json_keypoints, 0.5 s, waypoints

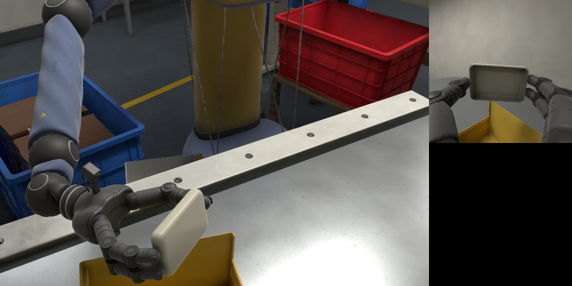R 988 -721 233, 82 55 15, 56 -83 0, 113, tips 0 -73 177, 15 62 178, -15 62 178. Camera 1416 -876 711, -72 38 -58, 46 89 0
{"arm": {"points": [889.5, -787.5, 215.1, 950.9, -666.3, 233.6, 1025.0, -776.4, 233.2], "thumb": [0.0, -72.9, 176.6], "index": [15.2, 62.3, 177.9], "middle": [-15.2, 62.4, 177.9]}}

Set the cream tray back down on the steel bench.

{"arm": {"points": [857.6, -641.9, 256.2, 883.7, -517.8, 214.6, 974.3, -591.8, 215.1], "thumb": [0.0, -69.9, 176.8], "index": [15.2, 60.1, 177.9], "middle": [-15.2, 61.3, 178.0]}}
